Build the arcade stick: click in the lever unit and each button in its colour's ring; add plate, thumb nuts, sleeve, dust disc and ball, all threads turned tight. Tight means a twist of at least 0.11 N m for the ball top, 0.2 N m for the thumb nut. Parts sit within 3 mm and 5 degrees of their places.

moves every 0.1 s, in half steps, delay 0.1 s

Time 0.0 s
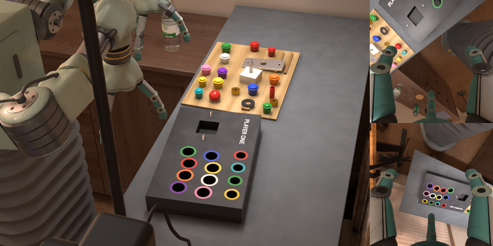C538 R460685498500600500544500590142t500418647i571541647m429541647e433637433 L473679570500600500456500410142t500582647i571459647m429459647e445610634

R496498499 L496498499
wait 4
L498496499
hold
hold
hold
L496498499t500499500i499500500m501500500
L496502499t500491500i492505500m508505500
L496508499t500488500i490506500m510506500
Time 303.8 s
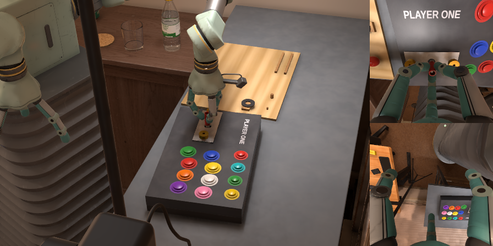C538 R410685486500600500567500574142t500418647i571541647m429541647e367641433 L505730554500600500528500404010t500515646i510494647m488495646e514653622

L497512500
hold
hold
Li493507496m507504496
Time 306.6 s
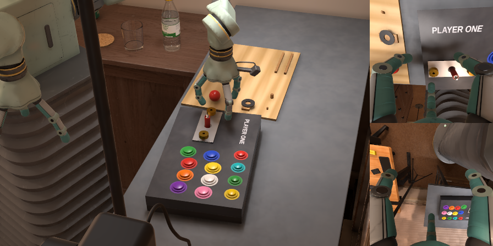C538 R410685486500600500567500574142t500418647i571541647m429541647e367641433 L516728568500600500525500403088t500558647i543475647m458476647e510653635

L538506549500504500500t500491500i490506491m510506490
L536508548500504500500t500491500i489506488m509505489
L535508550501504498500t500489495i496502494m504502494
L535510550501504498500t500488491i496502495m503502496
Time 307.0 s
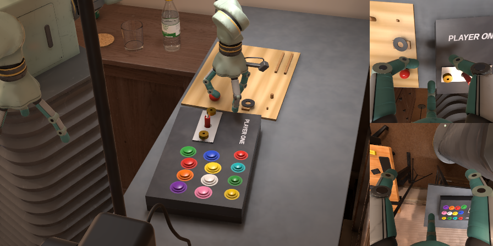C538 R410685486500600500567500574142t500418647i571541647m429541647e367641433 L522730575500600500523500403060t500547647i530483636m471483635e507655642

L535512550501504498500t500488488i498501497
L536514548500504500500t500490493m503501498
L535516547500504500500t500492499i492505495m509505495
L535520547500504500500t500501501i500500499m500500499
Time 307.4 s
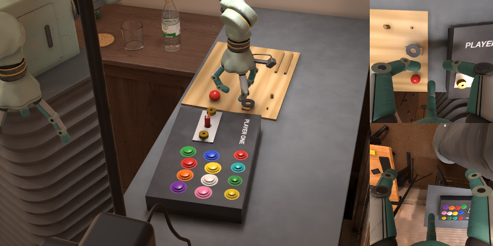C538 R410685486500600500567500574142t500418647i571541647m429541647e367641433 L528732583500600500521500402046t500532636i527485633m473485633e504656647

L533524546500504500500t500500497m499499500
L530530543t500502497i504498502m495497502
L525536537500504497500
L518540526t500500499
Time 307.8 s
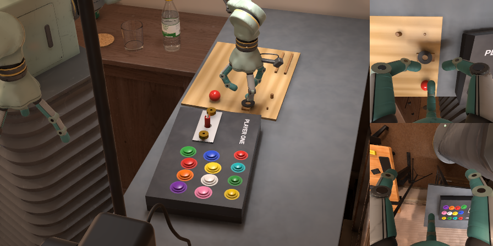C538 R410685486500600500567500574142t500418647i571541647m429541647e367641433 L534737590499600500519500402046t500532634i527485632m474485632e502658650

L509538517
L504528508
L499514502500500500500t500500499
L497504500
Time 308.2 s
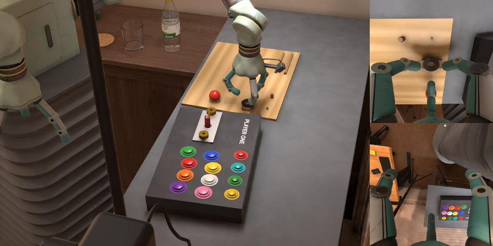C538 R410685486500600500567500574142t500418647i571541647m429541647e367641433 L536743593500600500518500402047t500532633i527485633m473484632e502660651

hold
hold
L499518502
L500536503e513504483
L500538500
